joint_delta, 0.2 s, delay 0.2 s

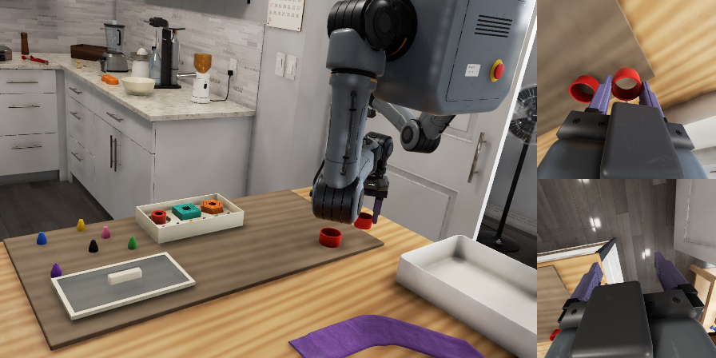R joints 22 3 20 89 -22 -99 1, 567 -378 184, 20 -5 -98, 0 -100 5, 94. L joints -10 10 -58 113 -17 -100 31, 166 -42 81, 0 -1 -100, -70 -71 1, 50. Torso joints 622. Base. Camera -602 975 608, 72 -61 -34, -61 -78 11

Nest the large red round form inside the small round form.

L448519623596559455479494 B500500500
